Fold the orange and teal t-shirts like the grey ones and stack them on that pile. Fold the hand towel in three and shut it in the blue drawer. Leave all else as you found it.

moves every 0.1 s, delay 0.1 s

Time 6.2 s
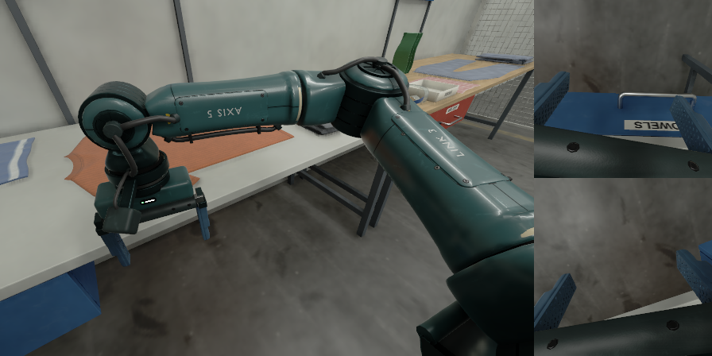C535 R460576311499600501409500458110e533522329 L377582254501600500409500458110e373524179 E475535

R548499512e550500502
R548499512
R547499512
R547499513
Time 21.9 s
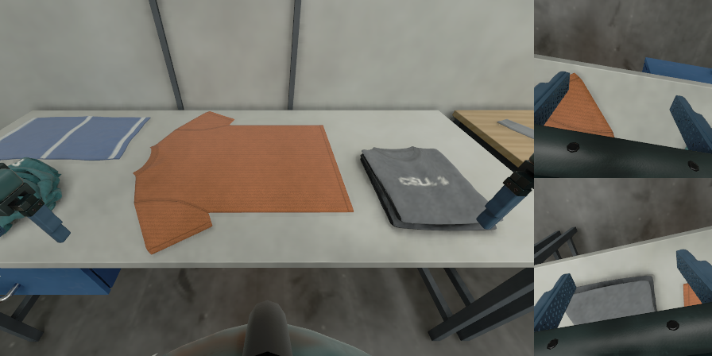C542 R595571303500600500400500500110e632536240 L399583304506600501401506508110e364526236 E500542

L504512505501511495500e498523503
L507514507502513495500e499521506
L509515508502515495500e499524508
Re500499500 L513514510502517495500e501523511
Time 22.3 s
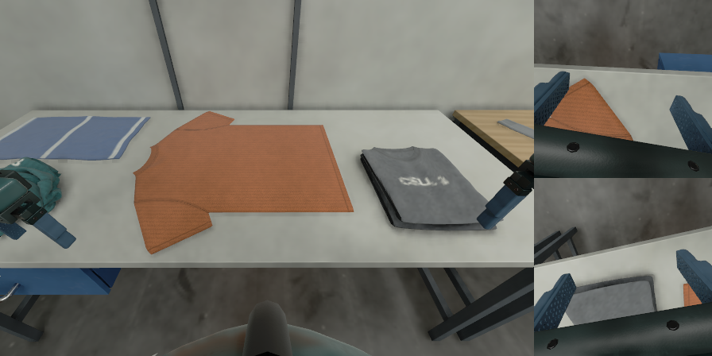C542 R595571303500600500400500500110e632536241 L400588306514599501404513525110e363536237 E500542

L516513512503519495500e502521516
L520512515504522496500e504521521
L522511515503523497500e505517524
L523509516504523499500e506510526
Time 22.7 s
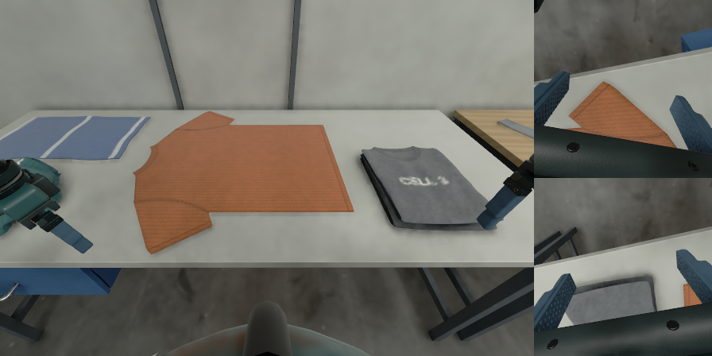C542 R595571303500600500400500500110e632536241 L406593311522598500416519551110e364546243 E500542

L523507517504523500500e507508527
L523504517504524501500e509507529
L522502516504524502500e509501528
L520500516504523504500e509497527
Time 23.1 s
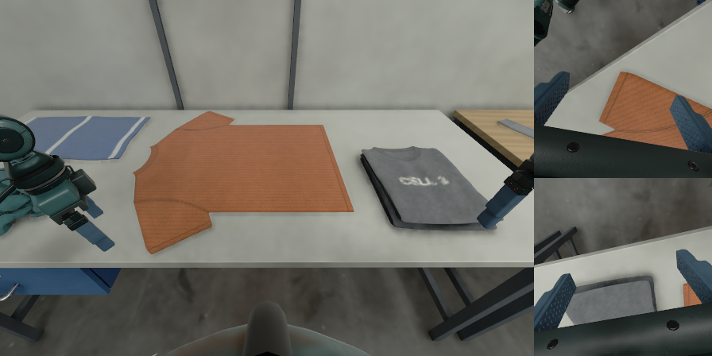C542 R595571303500600500400500500110e632536241 L416597318522597498439516578110e367550255 E500542

L517498516504522505500e510493527
L514497514504521506500e509490523
L511496513504520506500e510488522
L509496512503518506500e509488519
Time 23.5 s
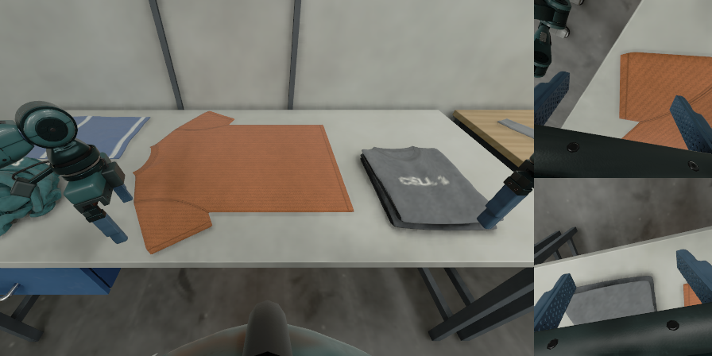C542 R595571303500600500400500500110e632536241 L423597325515599497468508594110e371547267 E500542

L507495511503515507500e508488516
L505495510502513506500e507488513
L503495508502511505500e508489513
L502496506501508505500e505490509
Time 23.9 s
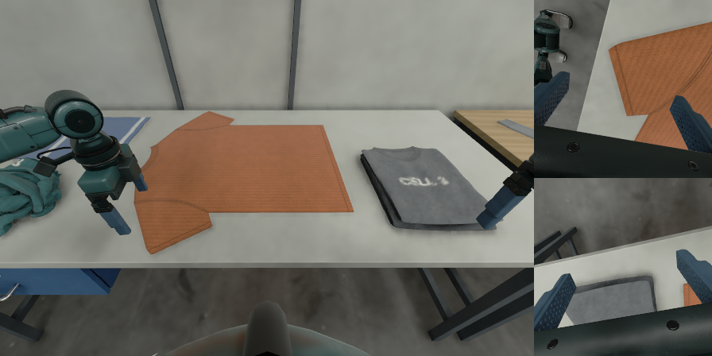C542 R595571303500600500400500500110e632536240 L426595329506600499491502600110e375542274 E500542

L501497505501506504500
hold
hold
L499500500500500500500
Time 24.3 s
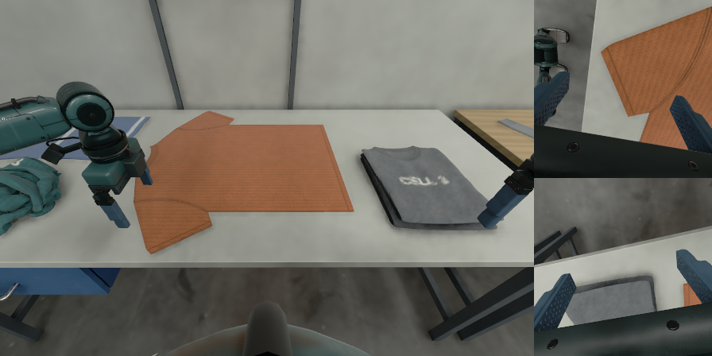C542 R595570303500600500400500500110e632536241 L427593332500600500500500600110e377539277 E500542

hold
hold
R493507510500507500494 L500503500500500500494
R487515520500515500489 L500507500500500500489
R484518524500518500500 L500510500
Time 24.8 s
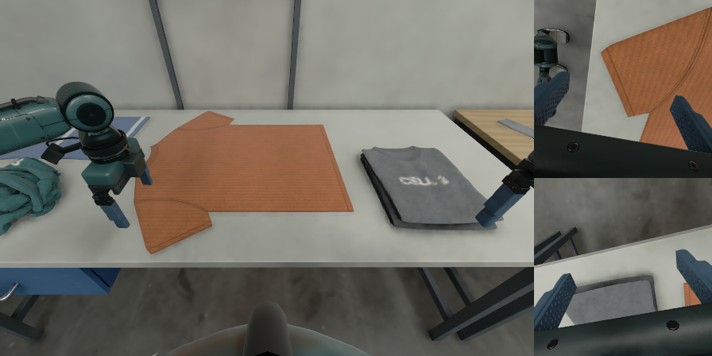C542 R594571304500600500400500504104e632536243 L427594332500600500500500600108e377539277 E500542

R484518524500517500495 L501509500500500500495
R483517524500517500500 L501508500
R483517524500518500494 L500508500500500500494
R484518523500518500500 L500509500
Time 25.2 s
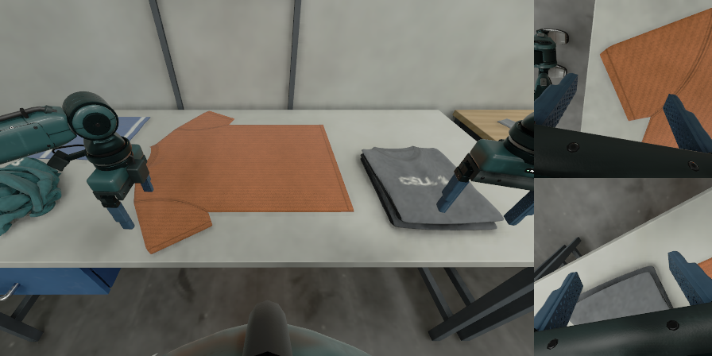C542 R587579315500600500404500530094e629535254 L427597332500600500500500600094e377540277 E500542

R484518523501517500494 L500509500500500500494
R484517524501517500500 L500509500
R484517524500517501495 L500509500501500500495
R484518524500517500500 L500509500
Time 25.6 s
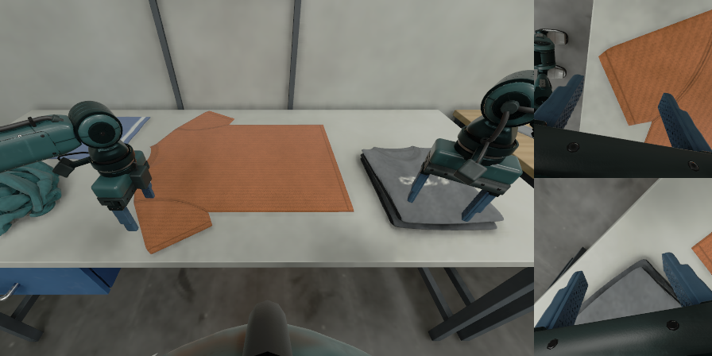C542 R580587325500600500416500554082e625537265 L427601332500600500500500600082e377542277 E500542

R484518523500517500495e486500523 L500508500500500500495
R484517523501517500500e486501523 L500508500
R484516524501518500494 L500509500500500500494
R484517524500518500500 L500509500
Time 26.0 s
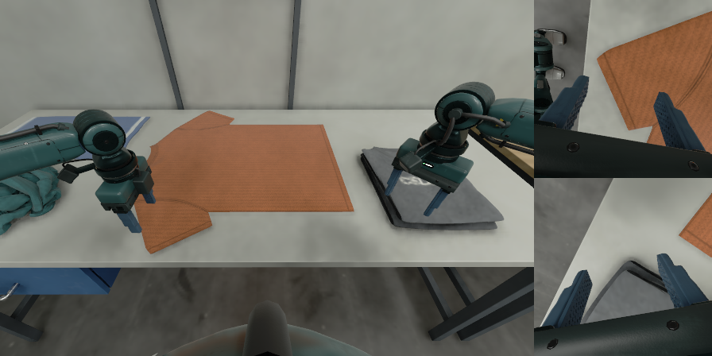C542 R573594335500600500432500574072e619537276 L427605331500600500500500600072e377543277 E500542

R484517524500517500494 L500508500500500500494
R484518523501517500500 L501508500
R484518523501517500495 L501509500500500500495
R484517524500517500500 L500509500
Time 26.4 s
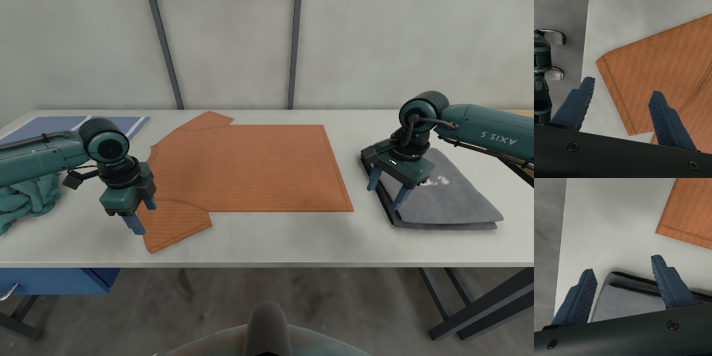C542 R566602345500600500454501589060e611541286 L427609331500600500500500600060e377545277 E500542

R484517524500517500495 L500508500500500500495
R484518523500518500500 L500508500
R484517524501518500494 L500509500500500500494
R484517524501517500500 L500509500
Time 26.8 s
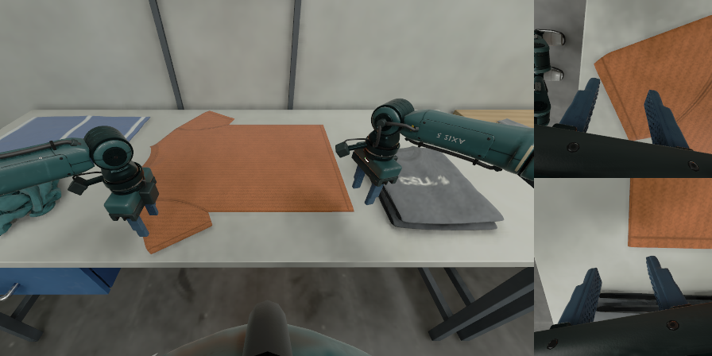C542 R559610355500600499479501598050e601545295 L427612331500600500500500600050e378546278 E500542

R485516522501516500500 L500508500
R490510514500510500500 L500505500
hold
R500500500
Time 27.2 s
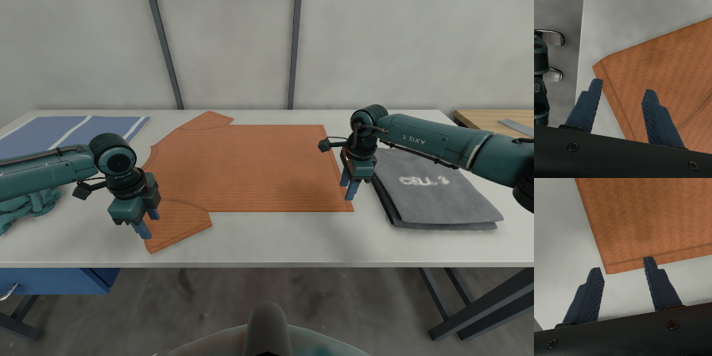C542 R553616364500600499500501600044e591548301 L427616331500600500500500600044e378547278 E500542

hold
R501502500 L499502500
R505514499 L498515499
R509526498 L498526498
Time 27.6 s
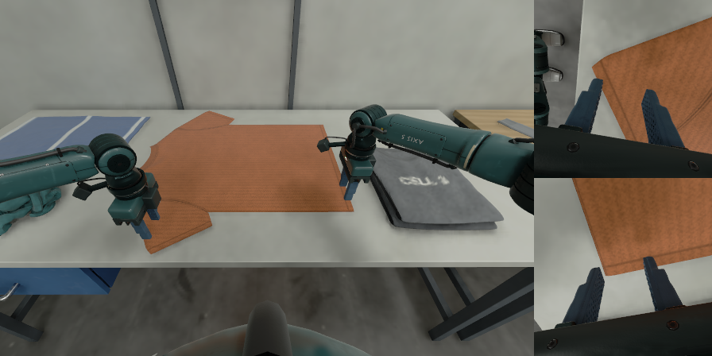C542 R553616364500600499500501600044e591548301 L427616332500600500500500600044e378547278 E500542

R507525499 L500524498e502504502
R503515500 L500515500e501502501
R500510500 L500509500
R499509500 L500509499500501499500
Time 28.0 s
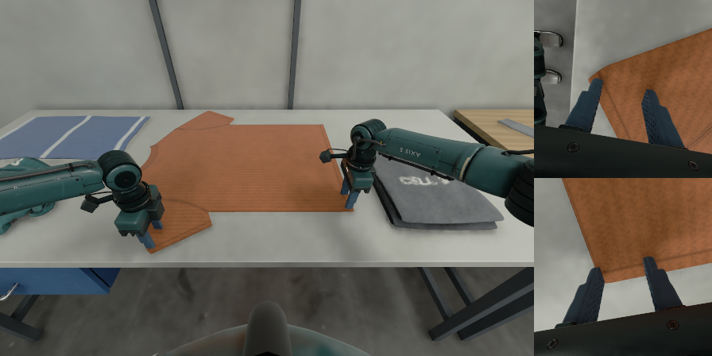C542 R556625364500600499500501600044e591552300 L426625331499600500500500600044e379550278 E500542

R499506500 L500506500
L500502500500500500500
hold
hold
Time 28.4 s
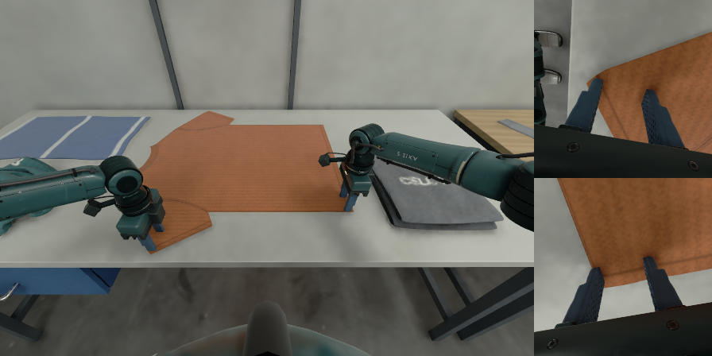C542 R556627364500600500500500600044e590554300 L426627331500600500500500600044e379551278 E500542

R500502500 L500502500
R500504500 L500503500
hold
hold
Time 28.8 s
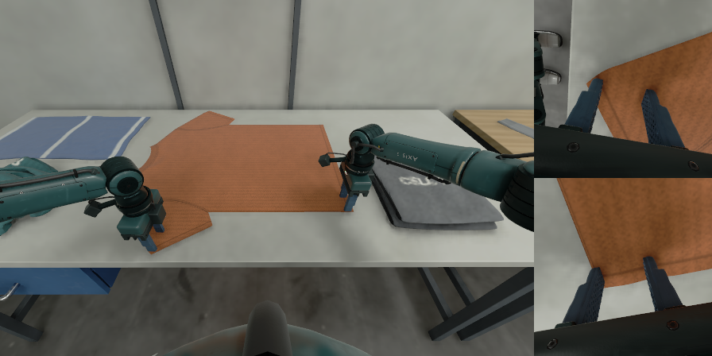C542 R556628364500600500500500600043e590554300 L426628331500600500500500600044e379551279 E500542

R500505499 L500503501
R500506499 L500504501
L500504500
hold
hold
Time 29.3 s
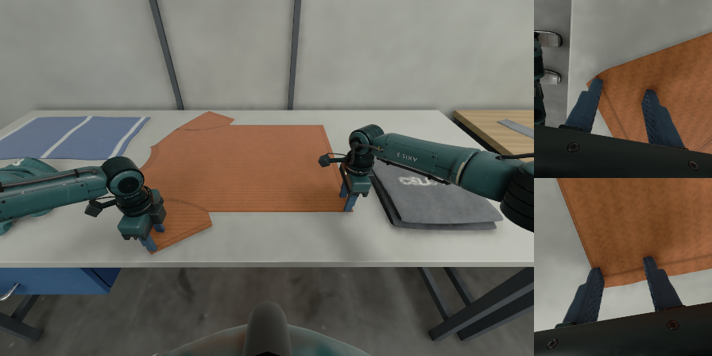C542 R556628364500600501500499600044e590554300 L427628331500600500500500600044e379551279 E500542

R500505499499500500494 L500503500500500500494
R500505499499500500490 L500502500500500500490
hold
R501504499499500500497 L499502501500500500497
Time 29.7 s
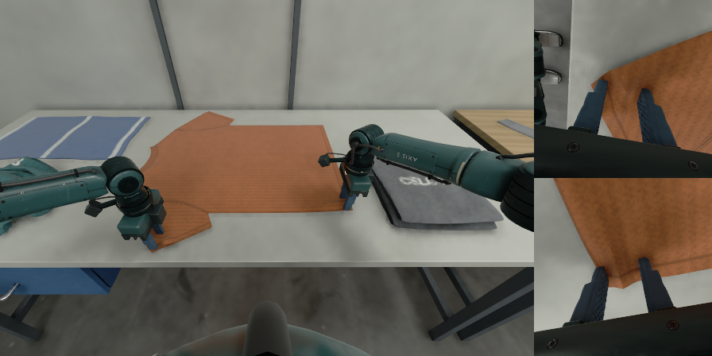C542 R556628364500600501501499600034e590554300 L427628331500600500501500600034e379551279 E500542

hold
hold
R501504499499500500496 L500502500500500501496
hold
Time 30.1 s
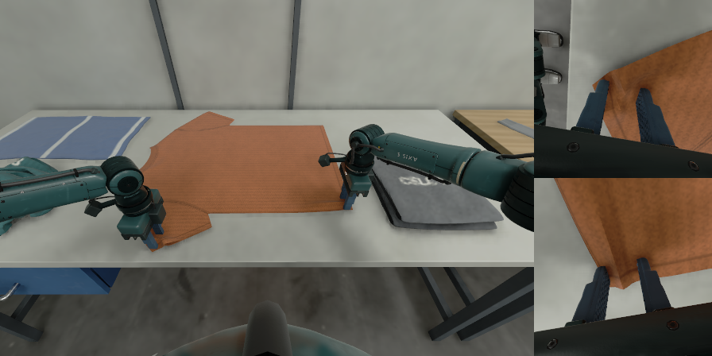C542 R556628364500600501500499600027e590554300 L426628331500600500501500600028e379551279 E500542

hold
hold
R500505499499500500494 L500502500500500500494
hold
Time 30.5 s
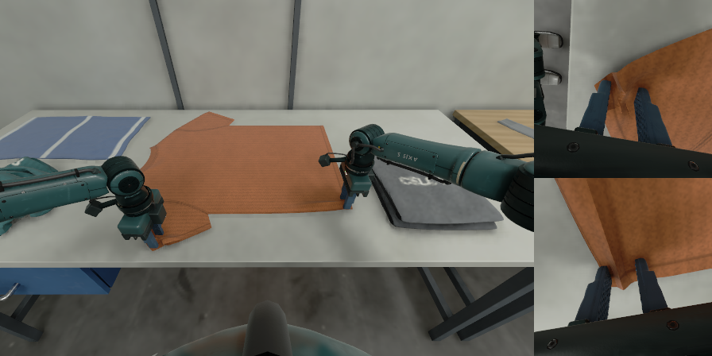C542 R556628364500600501500499600023e590554300 L427628331500600500501500600023e379551279 E500542

hold
hold
R500504498499500500494 L499502500500500500495
hold
R501505499
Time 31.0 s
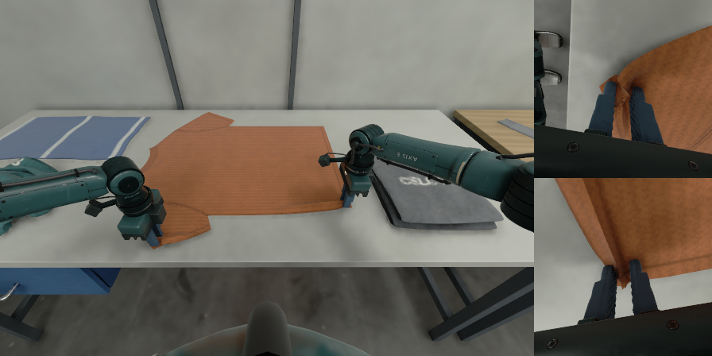C542 R556628364500600501501499600016e590554300 L427628331500600500501500600017e379551279 E500542

hold
hold
R501505499499500500494 L500502500500500500494
hold
hold
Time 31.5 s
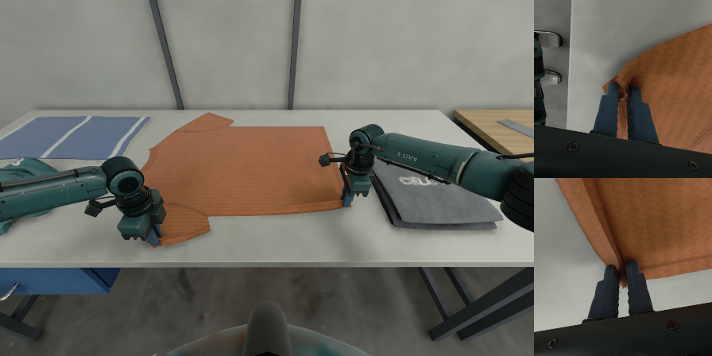C542 R556628364500600500500500600010e590554300 L427628331500600500501500600011e379551279 E500542

hold
R501505499499500500497 L499502500500500500497
hold
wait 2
L500502501500500501495
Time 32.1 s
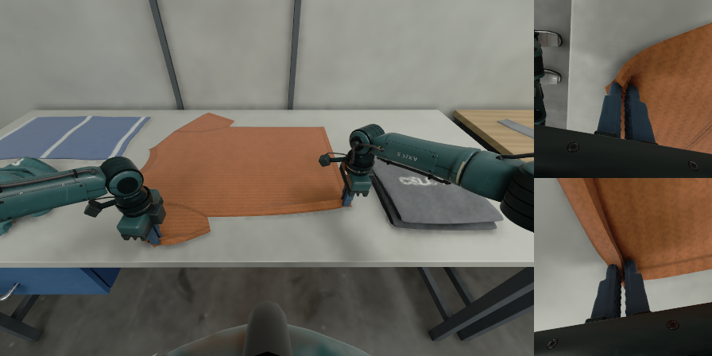C542 R556628364500600500500500600006e590554300 L427628331500600500501500600006e379551278 E500542

hold
hold
hold
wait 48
R500499495 L499497496
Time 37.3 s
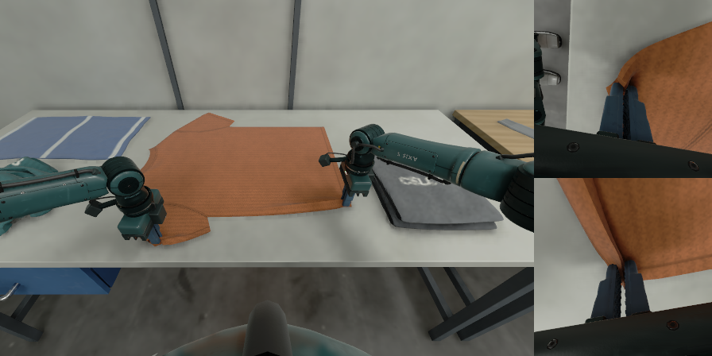C542 R556628364500600500500500600006e590554300 L427628331500600501501499600003e379551279 E500542

R500495490 L499492491
R501494481500500500495 L500493482
R501496473 L500496473
R500498469 L499499468
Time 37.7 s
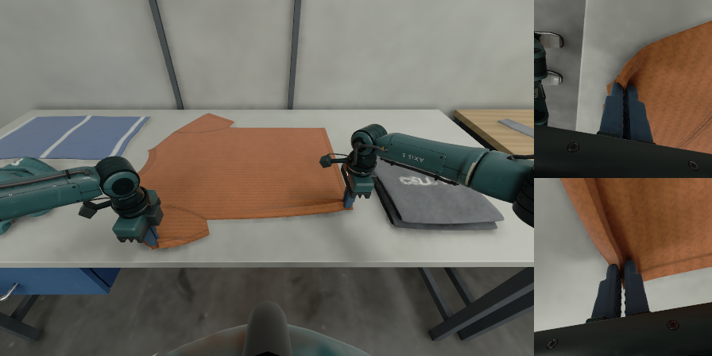C542 R556626359500600500500500600004e594553298 L426625327499600501501499600003e377550276 E500542

R499499468 L499499468
R500500468 L500500468499500499500
R500500467e518494486 L500500468
R500500467 L499499468
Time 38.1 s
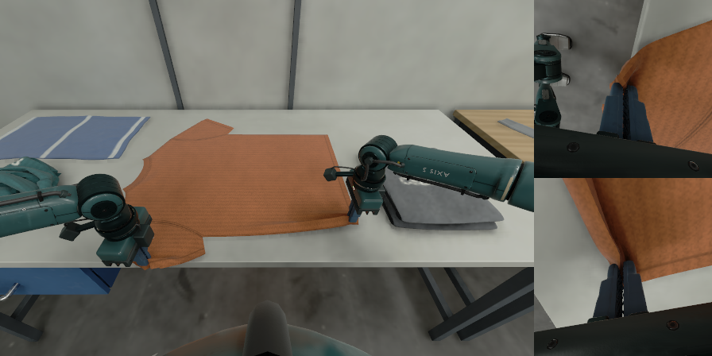C542 R556625346500600500500500600003e604552291 L426625313500600500501500600003e372549267 E500542

R500499468 L499499468
R501499468 L500499468
R501499469 L500499468
R500500468 L500499468
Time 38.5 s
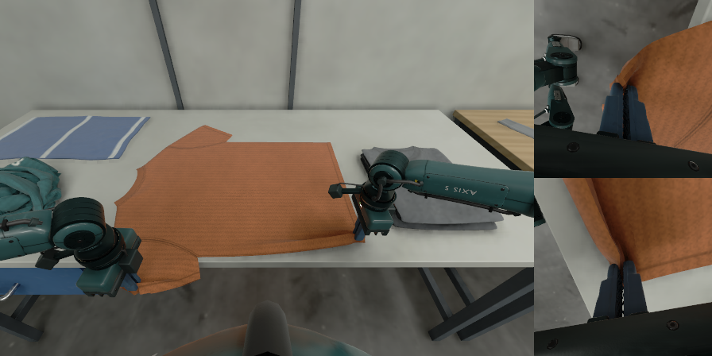C542 R556625332500600500500500600003e611550285 L426624299500600500501500600003e368548259 E500542

R500500468 L499500469
R500499468 L499499469
R500499470 L500499470
R500500481 L500499481
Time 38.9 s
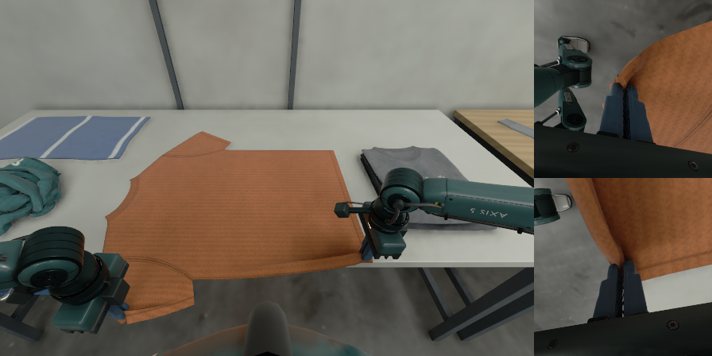C542 R556625318500600500500500600003e616550279 L426624286500600500501500600003e365546250 E500542

hold
L500501500
hold
hold
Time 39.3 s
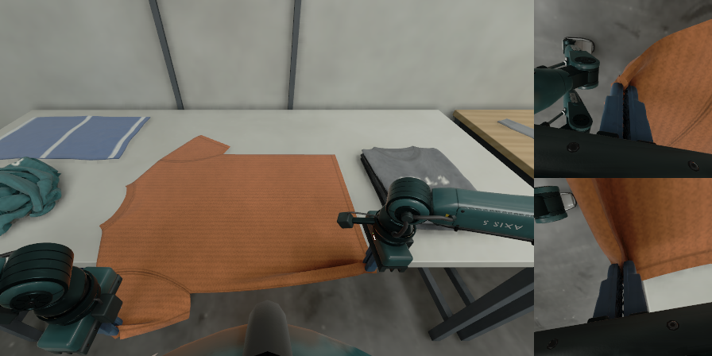C542 R556625314500600500500500600003e618550276 L426624281500600500501500600003e364546247 E500542

hold
hold
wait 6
R500498500497500500500 L500491501498500500500
R500495500494500500500 L500482502496500500500
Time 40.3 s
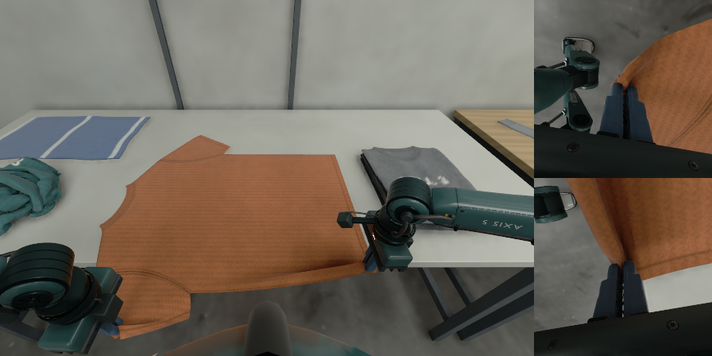C542 R556625314500600499500501600003e618550277 L426623281500600499501501600003e364546247 E500542

R500494500493500500500 L499478503495500500500
R500494500493500500500 L499479503494500500500
R500494501493500500500 L499477506494499501500
R500493503493500500500 L500476510495499501500
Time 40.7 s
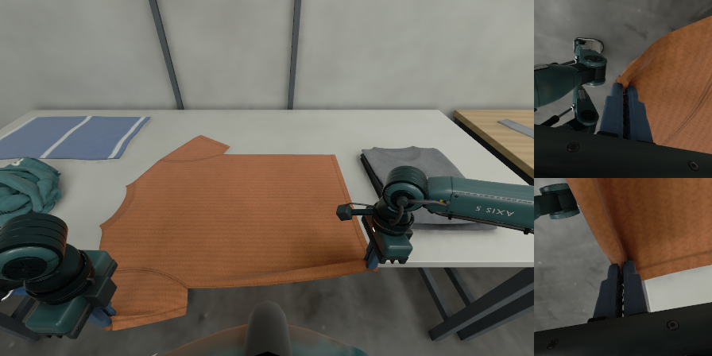C542 R556622314500599489501511599003e616549279 L426614282500600492501508600003e364544248 E500542

R500492503493500500500 L500475511495500500500e503493513
R500492503493500500500 L500475512494500500500
R500493504493500500500 L500475514494500500500
R500494505492500500500e492495510 L500477516495500500500
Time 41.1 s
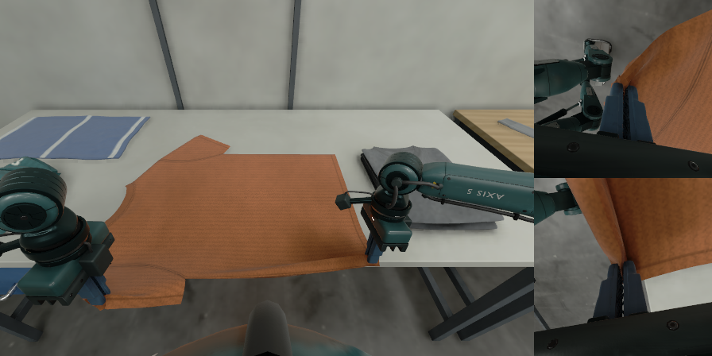C542 R556619315499598479501521598003e614548282 L426603287500599484500516599003e365541253 E500542

R500494505492500499500 L500479517495500501500
R500493505493500500500 L500479518495500501500
R500494505493500500500 L500481520494500500500
R500495506493500500500 L500482521494500500500
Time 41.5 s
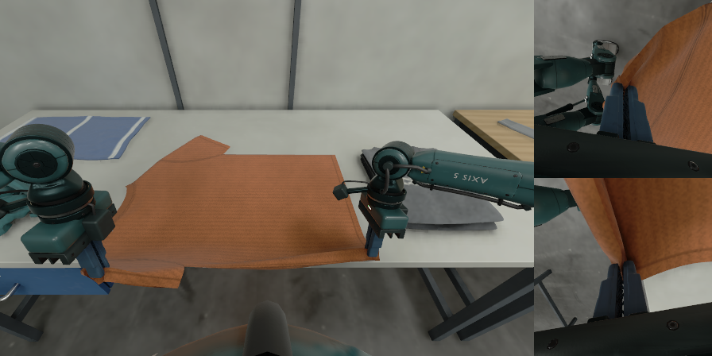C542 R556616317500595469501531595003e611547286 L426594295500597477500523597003e368540261 E500542

R500495507493500500500 L501483522495500501500
R500495507493500500500 L501484523495500501500
R500496507493499500500 L500487524495500500500
R500497507493499500500 L500489525495500500500
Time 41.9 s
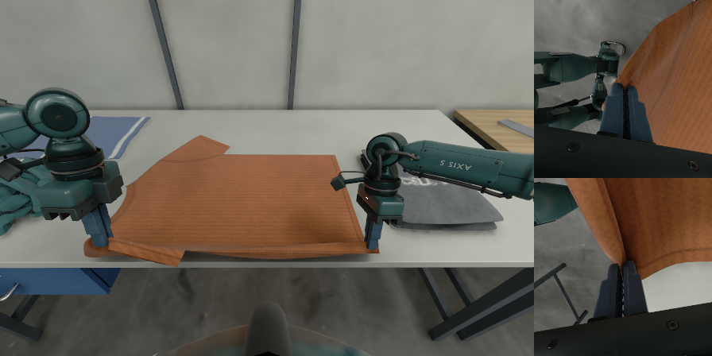C542 R556614320500591459501541591003e607547289 L426587305500595469500531595003e372538270 E500542

R500497508493500500500 L500490525495500501500
R500497508493500500500e492501505 L501490525495500501500e516492521
R500498508493500500500e487502510 L500493526495500500500e516488521
R500499508493500499500 L500495527495500500500e519487522
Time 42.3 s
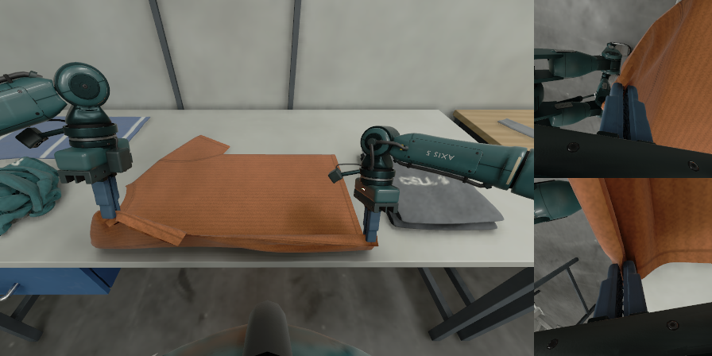C542 R556612323499586450500550586003e602548293 L427582316500592462501538592003e378536279 E500542

R500499508493500500500 L500497527495500501500e520488521
R500500507494500500500 L500497525495500501500e520490519
R500499505496500500500 L500498515e514493513
L500500505
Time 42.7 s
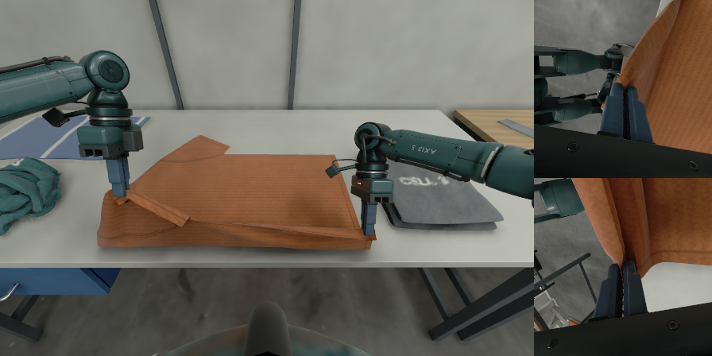C542 R555612327499581442500558581003e596549297 L426581327500589455501545589003e387532288 E500542

hold
hold
R501501500
hold
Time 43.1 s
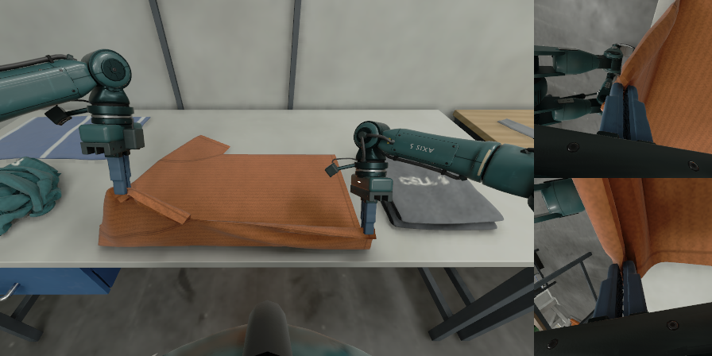C542 R556612327500581441500559581003e595549298 L427581327500589455501545589003e388531289 E500542

hold
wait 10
R500500499
R500500498 L500499498 B502500500
R500500496 L500499496 B504500500
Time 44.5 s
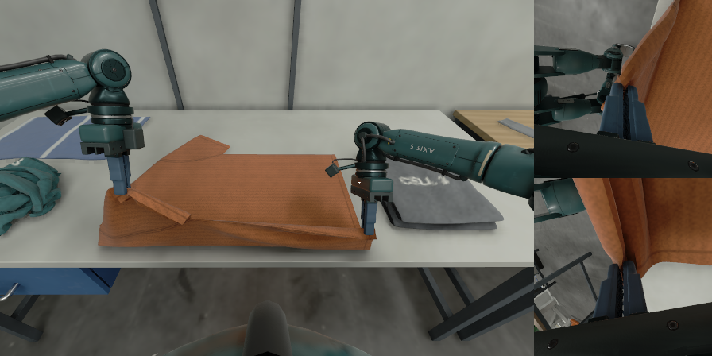C542 R556612327500581442500558581003e595549298 L427581327500589455501545589003e388531289 E500542

R500500494 L500500495 B506500500
R500500492 L500501493 B507500500
R500500491 L500500491 B509500500
R500500490 L499500489 B511500500
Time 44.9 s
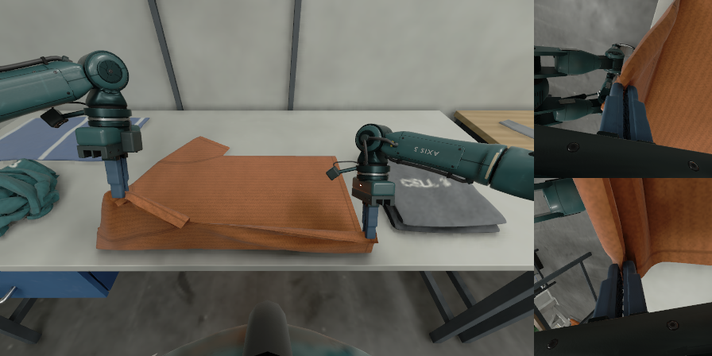C542 R556612324500581442500558581003e597549296 L427581325499589455501545589003e386531287 E500542

R500500489 L499500488 B512500500
R500500487 L500500487 B513500500
R500499486 L500500486 B514500500
R500499485 L500500486 B515500500
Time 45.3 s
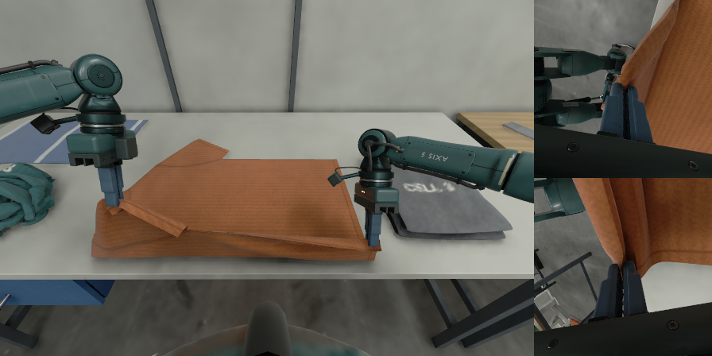C542 R556612319500581442500558581003e601549294 L426581319499589455500545589003e383531284 E500542

R500500485 L499500485 B516500500
R500500484 L500500484 B516500500
R500500484 L500500484 B516500500
R500500484 L500500484 B516500500
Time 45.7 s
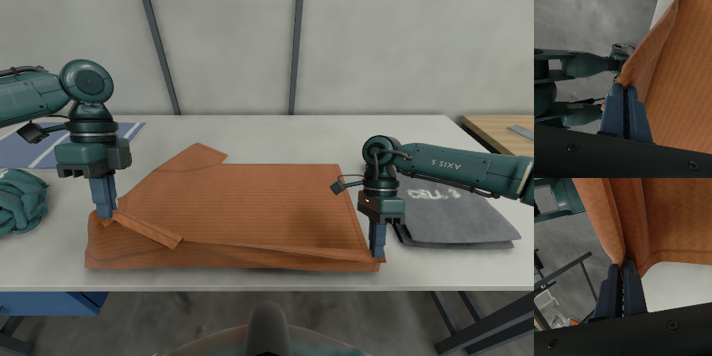C542 R556612312500581442500558581003e605549290 L426581312499589455501545589003e380532280 E500542

R500500484 L499500484 B516500500
R500500484 L499500485e493497490 B516500500
R500500485 L500500485 B516500500
R500500486 L500500486 B515500499
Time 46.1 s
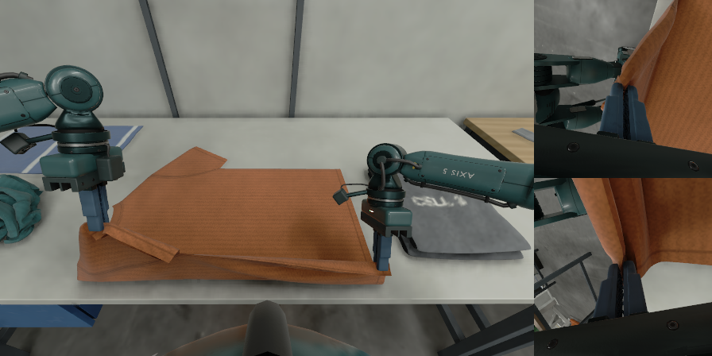C542 R556612305500581442500558581003e608549287 L426581306499589455500545589003e377532276 E500542

R500500487 L500500487 B514500499
R500500487 L500500488 B512500500
R500499489 L500500489 B511500501
R500499491 L500500491 B509500500
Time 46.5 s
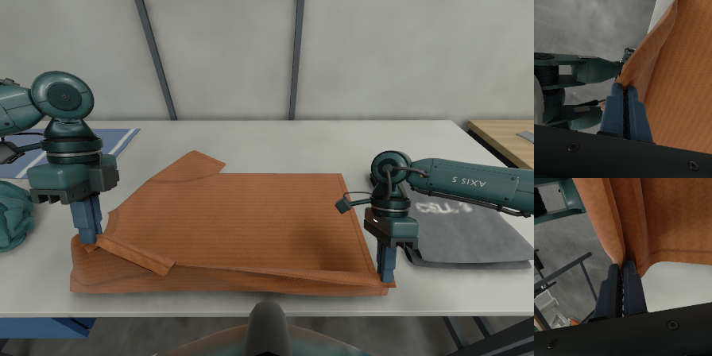C542 R556612300500581442500558581003e611549284 L426581300499589455500545589003e374532273 E500542

R500500492 L499500492 B508500500
R500500493 L499500494 B506500500
R500500495 L500500495 B505500500
hold
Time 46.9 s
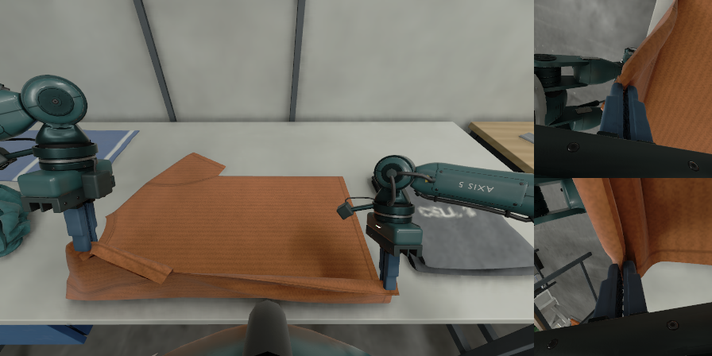C542 R555612296500581442500558581003e612549283 L426581297499589455500545589003e373532271 E500542

hold
hold
hold
L500500500
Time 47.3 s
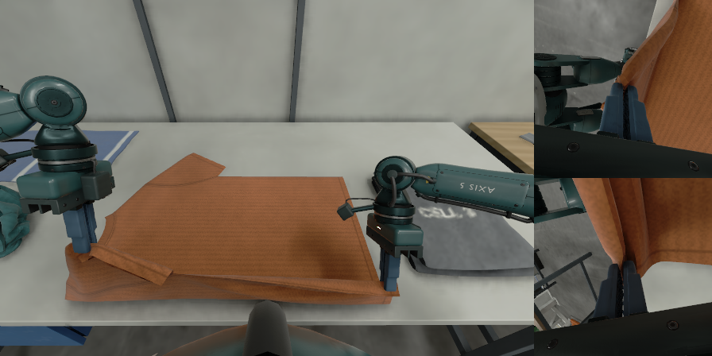C542 R555612296499581442500558581003e613549283 L426581297499589455500545589003e373532271 E500542

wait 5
R500500503 L500503511499500500500
R501500505499500500500 L501505522498500500500
R501500507498500500500 L501507526
R501500507498500500500 L501507526499500500500
